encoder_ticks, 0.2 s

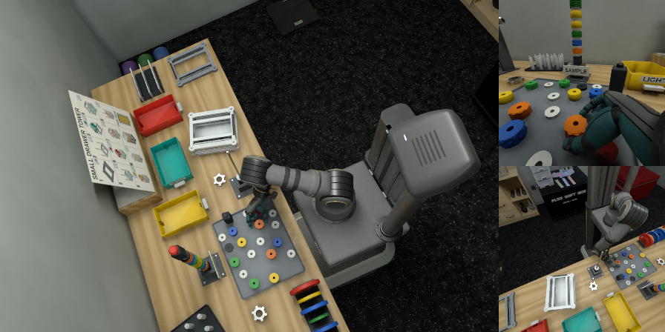R joints 28 61 -23 123 100 75 -118, 336 -87 761, 5 71 -70, 100 -7 0, 31, tips 13 9 105, 12 69 106, 5 37 62. Torso joints 555. Base. Camera 290 330 2268, -1 -40 -92, -91 38 -16
2361,2737,1787,3449,3185,2906,702,31,13,9,105,12,69,106,5,37,62,555,0,0,2048

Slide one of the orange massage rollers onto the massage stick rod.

2361,2737,1788,3449,3186,2905,701,26,13,13,105,12,65,106,5,37,62,555,0,0,2048
